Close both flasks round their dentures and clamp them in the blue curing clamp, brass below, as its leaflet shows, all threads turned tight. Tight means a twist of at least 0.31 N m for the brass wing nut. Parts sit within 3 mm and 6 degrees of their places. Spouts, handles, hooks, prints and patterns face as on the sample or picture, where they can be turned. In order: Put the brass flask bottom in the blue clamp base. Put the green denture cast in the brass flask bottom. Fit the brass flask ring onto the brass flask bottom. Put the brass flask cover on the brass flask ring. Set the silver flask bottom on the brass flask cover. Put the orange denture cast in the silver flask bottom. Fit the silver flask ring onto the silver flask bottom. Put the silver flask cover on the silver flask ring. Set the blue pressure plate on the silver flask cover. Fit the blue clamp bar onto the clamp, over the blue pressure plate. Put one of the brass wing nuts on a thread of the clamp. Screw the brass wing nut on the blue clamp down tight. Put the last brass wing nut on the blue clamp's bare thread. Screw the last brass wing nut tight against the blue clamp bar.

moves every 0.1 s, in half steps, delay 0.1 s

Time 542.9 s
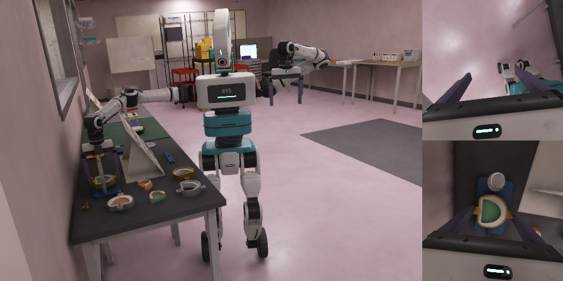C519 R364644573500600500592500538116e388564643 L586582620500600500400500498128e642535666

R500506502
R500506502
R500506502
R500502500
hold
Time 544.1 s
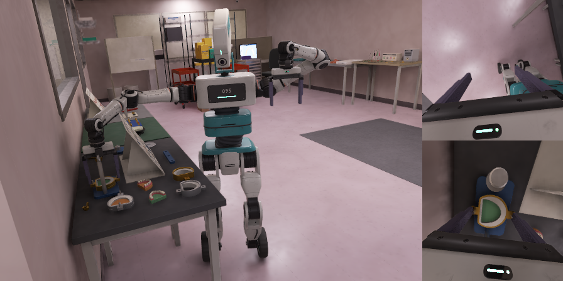C519 R364647573500600500592500538116e388566643 L586583620500600500400500497128e642535666

hold
hold
R500494500500500500511
R500500500
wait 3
R500500502
hold
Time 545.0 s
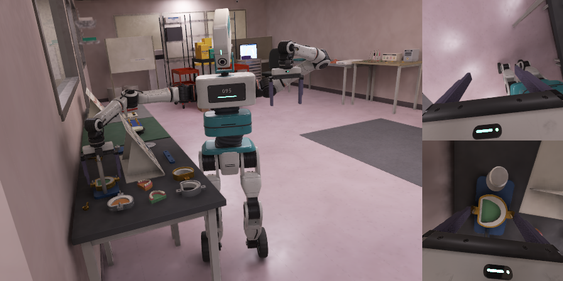C519 R364647573500600500592500538127e388566642 L586583620500600500400500498128e642535666

R500492500
R500482500
R500460502500496500500
R500436502500488500486
R502416500500476500500
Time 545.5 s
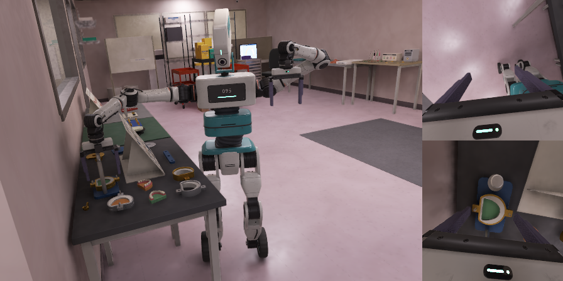C519 R364640573500600500591500541127e388564644 L586583620500600500400500497128e642535666

R502402500500466500460
R502396498502460500500
R503396495502456502473
R508400489500454502500
R514406482500452500500
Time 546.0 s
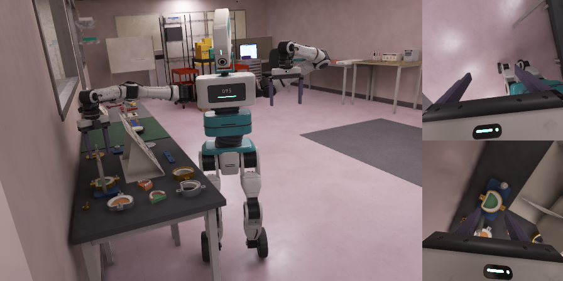C519 R365613572500600500571501570070e389556643 L586583620500600500400500497128e642535666

R526432468502452500500
R539470450502454500500
R551508436500452500500
R557534433500448502500
R562550437500446502500
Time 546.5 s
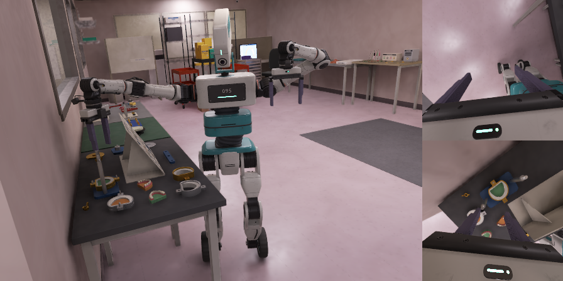C519 R375603560500600500531500595070e402550629 L586583620500600500400500497128e642535666

R564558440500444500500
R565560446498446500500
R570562456498448500500
R574562465500448500500
R577562471500450500500
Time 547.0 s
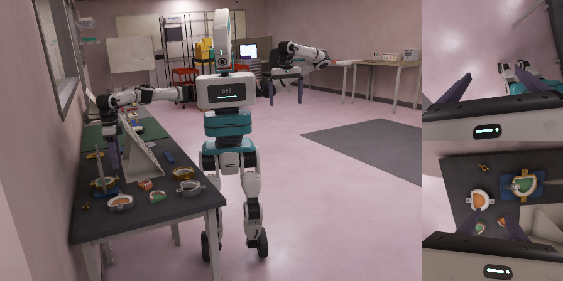C519 R394620545499600500480500598070e413558618 L586582620500600500400500498128e642535666

R579562476500454498500
R583562484500458498500e506514497
R583562490498462500500
R582560494498468500500
R574554495500480498500
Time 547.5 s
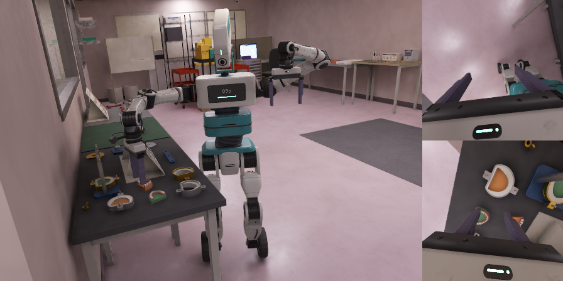C519 R417637540499600500442500581070e416563615 L586583620500600500400500497128e642535666

R560546497
R542534500
R522522501500500500500
R508510499
hold
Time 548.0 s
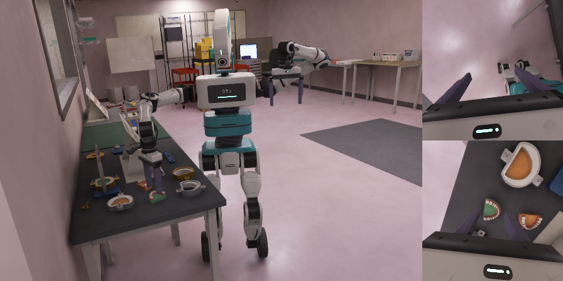C519 R429647540500600500437499577070e419567613 L586582620500600500400500497128e642535666

R500500500
hold
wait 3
R500500498
hold
R500502500
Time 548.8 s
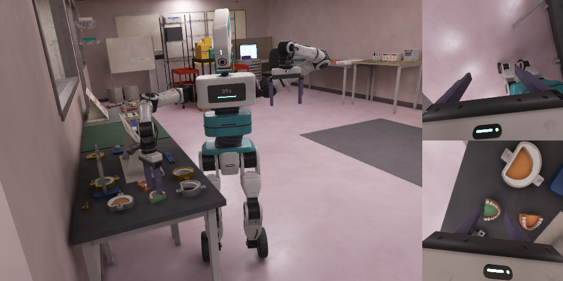C519 R429647540500600500437500577070e419568613 L586583620500600500400500498128e642535666

hold
hold
R500516502
R500532502
R498538502
R500534500
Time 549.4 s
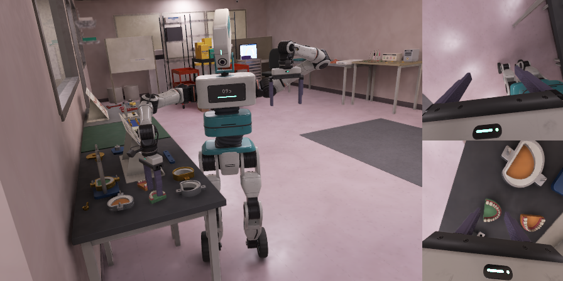C519 R429651540500600500437500577070e419569613 L586583620500600500400500497128e642535666

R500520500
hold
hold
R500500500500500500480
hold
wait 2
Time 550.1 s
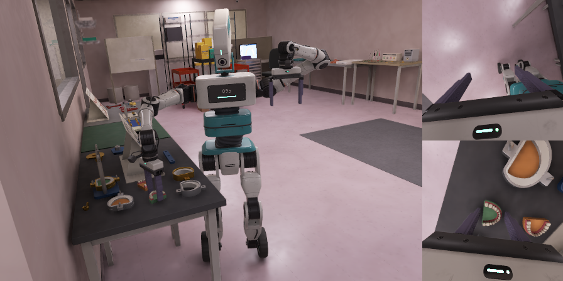C519 R429656540500600500437500577070e420572613 L586583620500600500400500497128e642535666

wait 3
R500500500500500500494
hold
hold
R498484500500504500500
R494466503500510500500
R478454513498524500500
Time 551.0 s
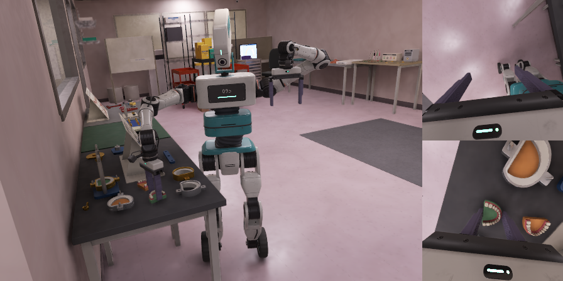C519 R429655540500600500438500578056e419571613 L586583620500600500400500497128e642535666

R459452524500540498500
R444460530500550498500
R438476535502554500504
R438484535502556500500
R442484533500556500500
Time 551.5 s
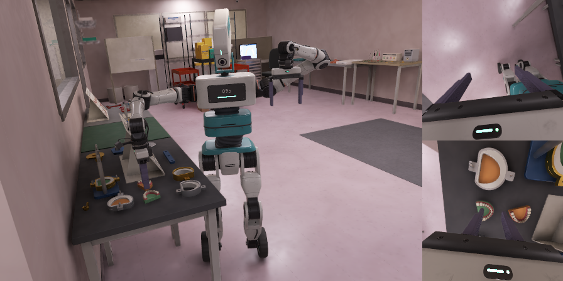C519 R417644547500600499472501596050e408564621 L586582620500600500400500498128e642535666

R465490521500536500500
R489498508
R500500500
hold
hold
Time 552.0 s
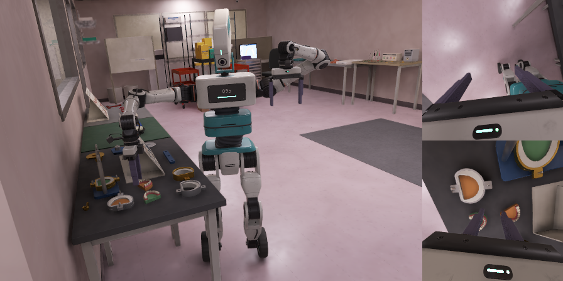C519 R409642551500600500498500600050e402563626 L586583620500600500400500497128e642535666

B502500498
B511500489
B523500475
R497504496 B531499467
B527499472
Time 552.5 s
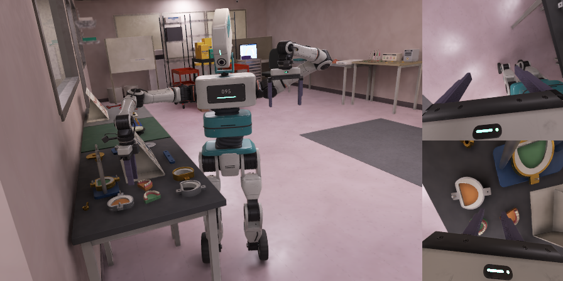C519 R402641550500600499503501600050e400563625 L582582610500600499400500503128e641535657

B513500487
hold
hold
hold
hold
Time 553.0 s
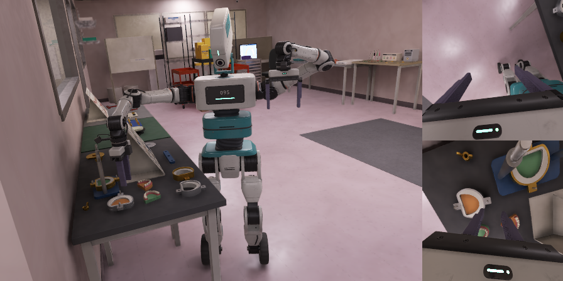C519 R397641550500600499507501600050e396563624 L579582603500600500400500506128e638535643

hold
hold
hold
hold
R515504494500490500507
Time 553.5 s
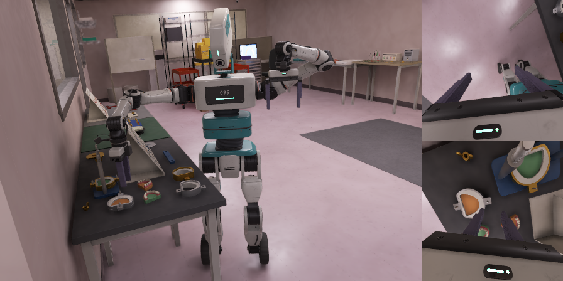C519 R397642549500600500507500600050e396563624 L579583602500600500400500506128e639535644

R535506490500478500513
R548506485500466500500
R555508481500456500520
R558510482500450500500
R556510483500450500500
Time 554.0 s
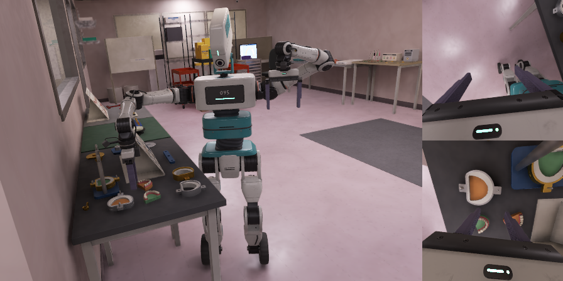C519 R408643546500600500477500597070e400564620 L579583602500600500400500506128e639535643

R557510480500452500500
R557512480500454500500
R546514485500466500500
R529514491500482500500
R513508495500492500500
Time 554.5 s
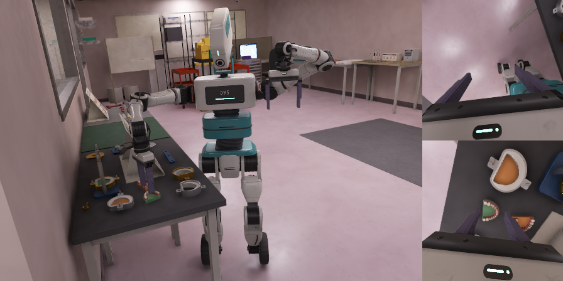C519 R422647541500600500441500581070e407566614 L579583602500600500400500506128e639535643

R504502499
hold
R500500500
R500504500
R500518500
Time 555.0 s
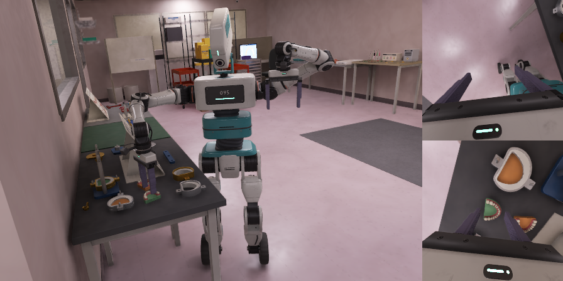C519 R423647541500600500439500579070e408566613 L579583602500600500400500506128e639535643

R498532500
R498536500
R500532500
R500518500
R500506500
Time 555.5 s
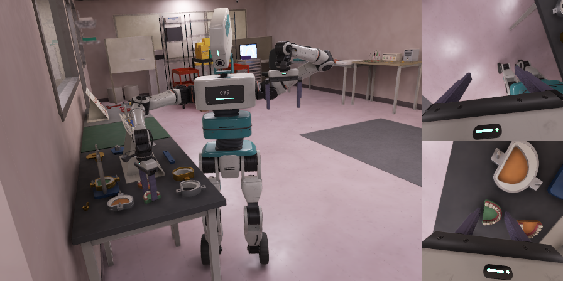C519 R423655541500600501439500579070e409570612 L579583602500600500400500506128e639535643

hold
R498500500500500500480
hold
R500500500
hold
hold
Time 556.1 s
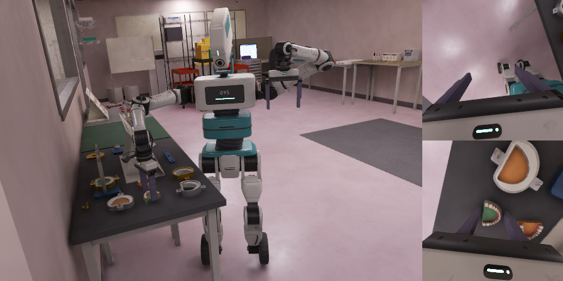C519 R423656541500600500439500579056e409570612 L579583602500600500400500506128e639535643

hold
R500500500500500500494
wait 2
R500486502
R501470504498502499500
R504458518498506499500
R509454539500508500500
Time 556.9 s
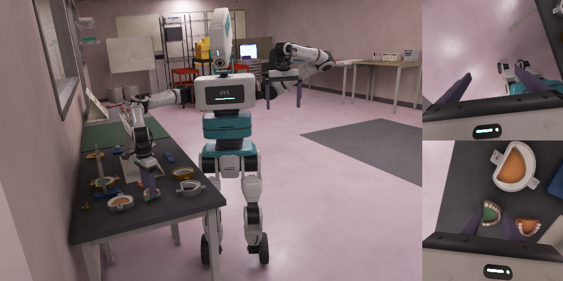C519 R423651542500600499440501580056e407569613 L579583602500600500400500506128e639535643

R515462562502510500500
R519474582502514500500e451468553
R521482590502516500500
R521486592502516500500
R521488592502516500500
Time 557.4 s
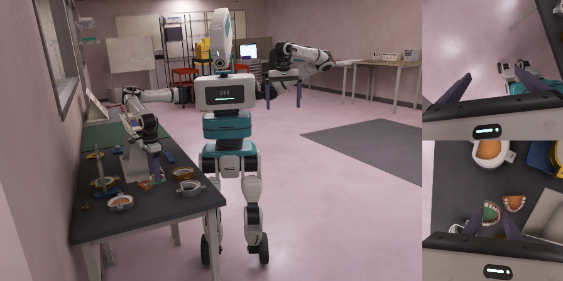C519 R428643562500600499451501587056e395561626 L579583602500600500400500506128e638536643

R521488592502516500500
R521490588502514500500
R518492576502510500500
R513494555502506500500
R508496533502504500500
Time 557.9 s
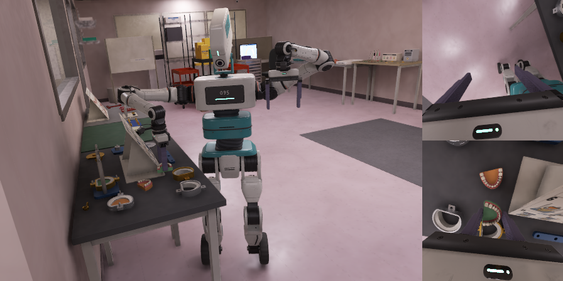C519 R433641585500600499462501592056e385560640 L579582602500600500400500506128e638536643

R506498515
hold
hold
hold
B500500501
B500500506
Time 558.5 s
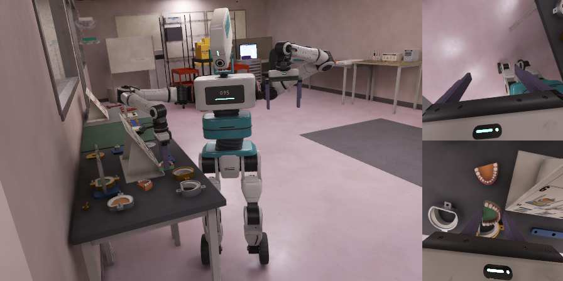C519 R434640588500600500463500593056e384561642 L579583602500600500400500506128e638536643

B500500517
B500500529
L502500502 B500500540
R502498500 B500500550
B500500558
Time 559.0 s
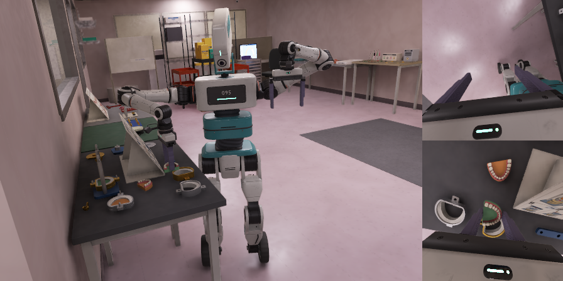C519 R443640581500600500455500589056e388561632 L586582608500600500400500498128e642536654

B500500565
B500500570
L502500502 B500500574
B500500575
R502498500 B500500574
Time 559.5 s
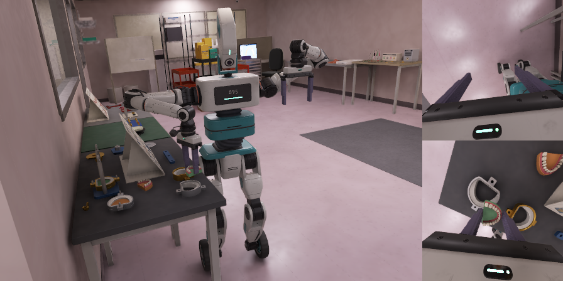C519 R471640566500600500434500575056e406561601 L603582629500600500404500472128e645536688

B500500571
R500500500 B500500567
B500500561
B500500553
B500500543
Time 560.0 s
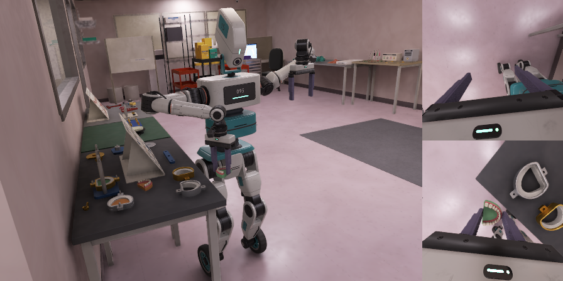C519 R505640559500600500416500555056e432561575 L615582654500600500415500448128e640536722

R498498499 L499500497 B500500532
B500500521
R498500499501500498500 B500500510
R497500501 B503500501
B509500495
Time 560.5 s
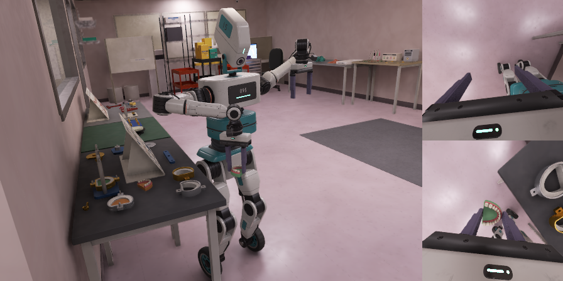C519 R519640558500600500411500545056e445561567 L617583666500600500421500439128e635536736

B518500492
L502502496 B526500489
B534500486
B541499483
L501500498 B547499481
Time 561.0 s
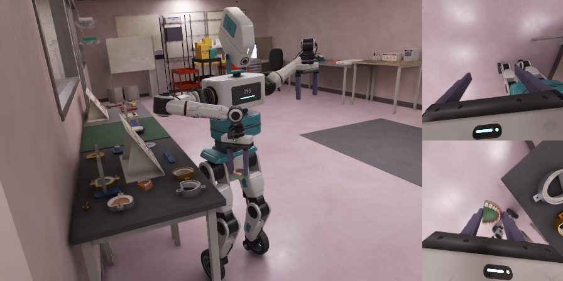C519 R521640550501600500412501548056e447561560 L623583653500600500419500441128e643536722

B552499479
L501500498 B557499476
B561499474
R498500499 B564498473
B567498472
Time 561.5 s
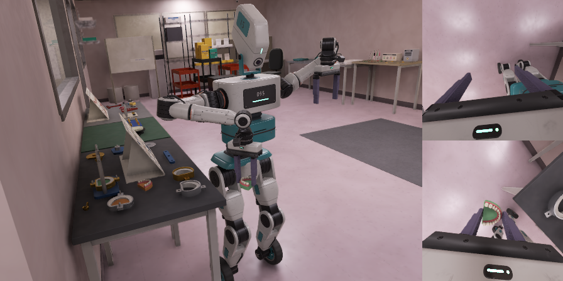C519 R526640525501600500417501556056e454561542 L638582619500600500414500449128e663535686

B569498472
B569498472
B568498471
B567498472
B565499473
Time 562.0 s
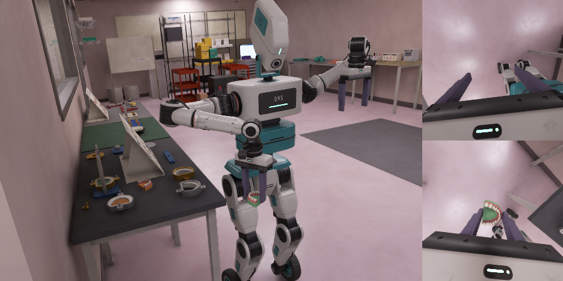C519 R530640493501600500423500564056e460561518 L651583574500600500409500459128e684535638

B561499474
B557499476
B552499478
B547499480
R500498500 B541499483
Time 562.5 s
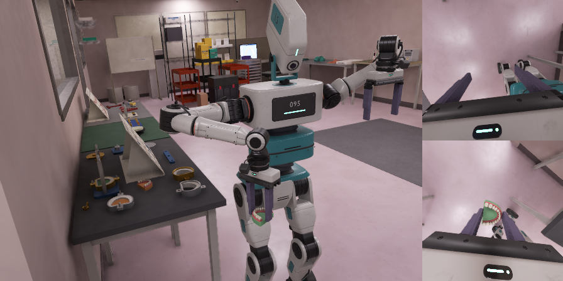C519 R531640465501600500430500572056e463561497 L659583534500600500405500468128e698535595

R502498500 B534499486
B526500489
R500498502 B519500492
B511500496
hold
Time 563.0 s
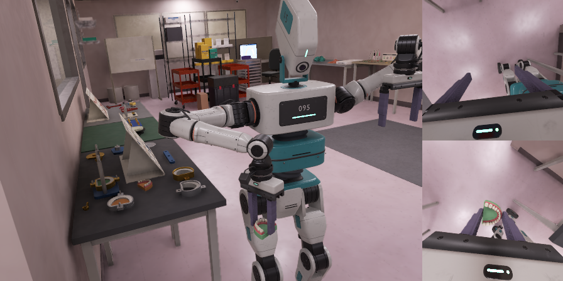C519 R530640450501600500434500575056e464561486 L662583512500600500404500473128e704535571

hold
hold
hold
hold
hold
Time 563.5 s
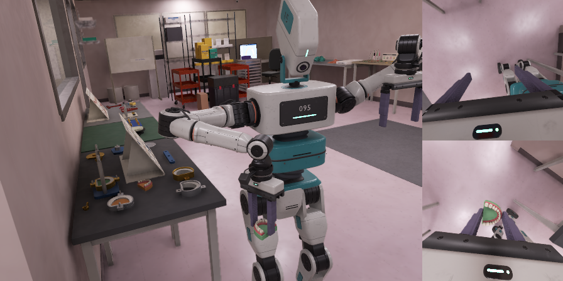C519 R530640450501600500434500575056e464561485 L662582512500600500404500473128e704536570

hold
B500500499
B503500495
B507500488
B512500479
B517500471
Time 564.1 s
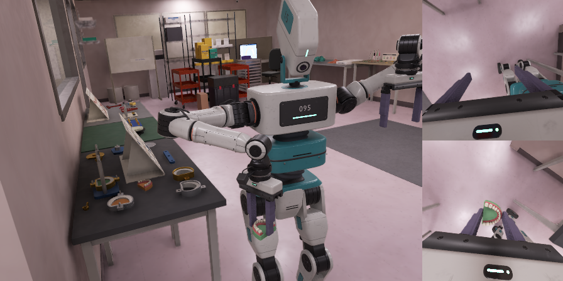C519 R528640449500600500435501576056e463561486 L661582509500600500403500474128e705536567

R498500500 B521499464
B525499457
L498500498 B529499450
B532498444
B535498439
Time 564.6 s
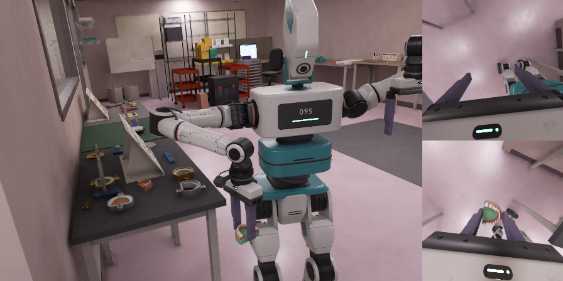C519 R513640445501600500448501585056e455561491 L654582484500600500401500489128e705535535

R498500500 B538498434
B540497430
L500500498 B542497426
B544497424
B545497422
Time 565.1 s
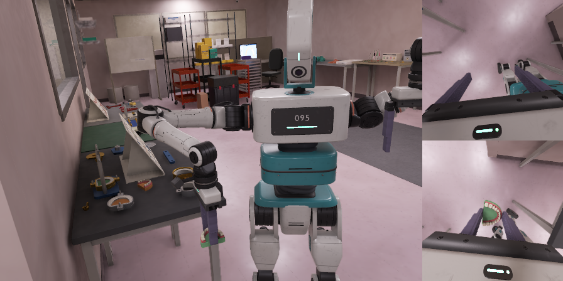C519 R487640444500600499471501596056e442561504 L632582445500600500401500515128e695535480

B546496420
L498500501 B546496419
B546497420
B546497421
R501498502 B544497423
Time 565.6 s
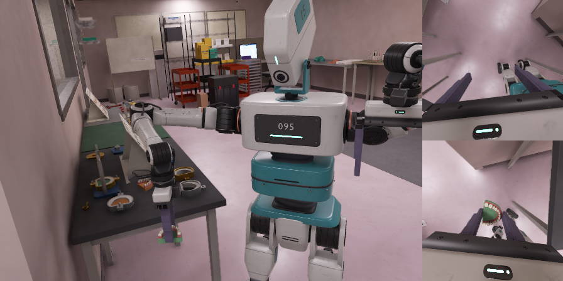C519 R456640451500600499502501600056e432561522 L594583407500600500411500545128e665535421

B542497426
B541497429
B539497433
B536498438
B532499443
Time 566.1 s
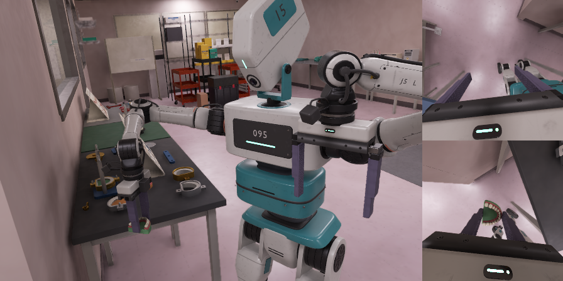C519 R431640466500600499530501595056e428561540 L551583384500600500427500568128e623535378

B529499449
B525499456
L502500501 B522499462
R501498498 B517499469
B513500477
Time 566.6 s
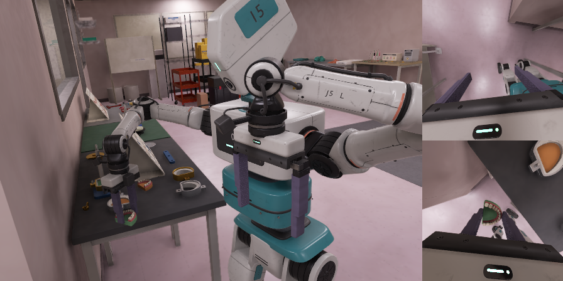C519 R417640479500600499548501588056e428561553 L520583376500600500441500581128e590535357

B508500486
R501498498 L503500499 B504500493
B501500494
B500500487
B500500482
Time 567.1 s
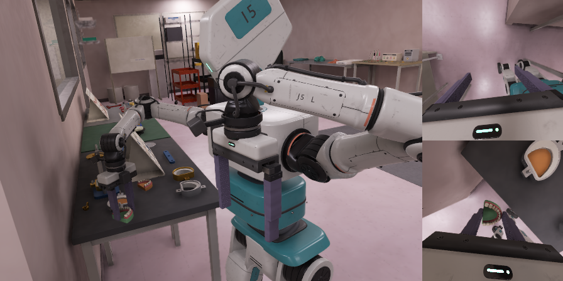C519 R414640483500600500553500585056e429561556 L511583375500600500446500584128e580535352

L500498500 B500500487
R500500500
hold
hold
hold
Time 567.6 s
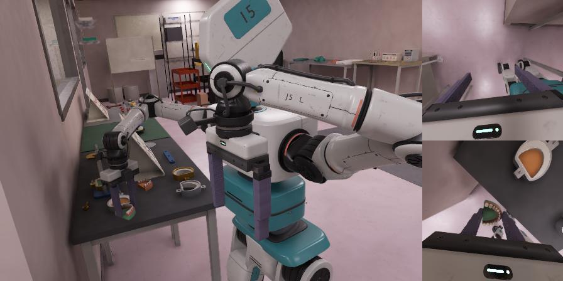C519 R414640488500600499556501583056e432561560 L508582376500600500449500586128e576535351

R500490500
R500476500
R499452502
R497432503
R482420514503504499500
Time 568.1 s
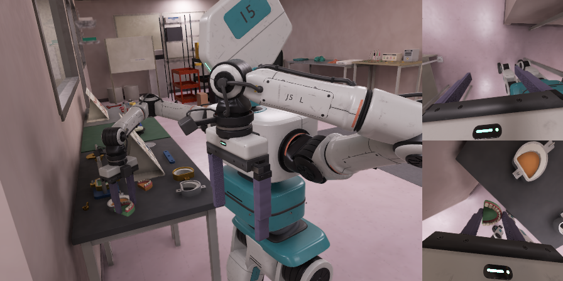C519 R414635488500600499556501583056e432560561 L508582376500600500449500586128e576536351

R465416529503508499500
R446430546500510500500
R433448558500510500500
R426460564500510500500e511496515
R425468567501512503500e510494513
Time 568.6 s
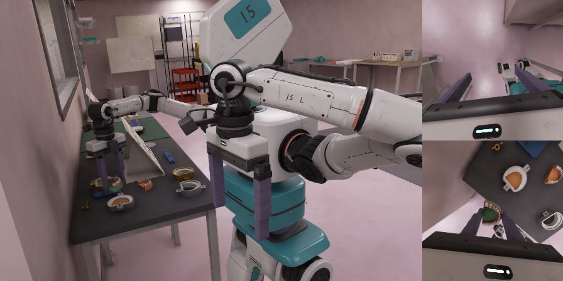C519 R403615498501600500561500579056e435557565 L508582377500600500449500586128e576536351

R427470572501512503500e507498509
R432472576502512501500e506498507
R435472580502514501500
R438472583501514503500
R444472588501514503500
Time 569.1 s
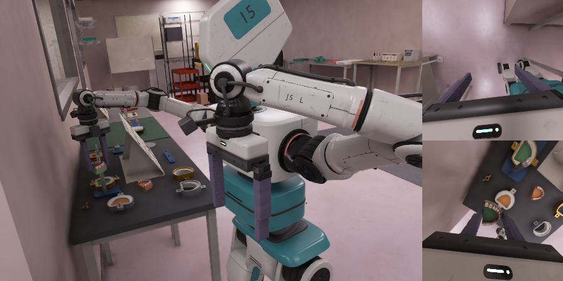C519 R382606520501600499571500570056e437556568 L508582376500600500449500586128e576536351

R451474593502514501500
R457476595502514501500
R462478597501514503500
R465482600503514503500
R471488602504514501500
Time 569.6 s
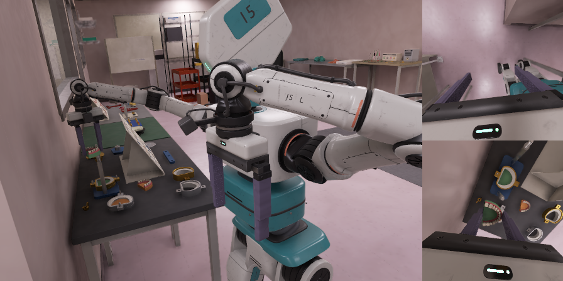C519 R370600544501600499579500561056e438555568 L508582376500600500449500586128e576536351

R474506599502514501500e497492492
R477528592502514501500e496500494
R483556571504514501500e499516504
R488584547504512501500
R492600525502512501500
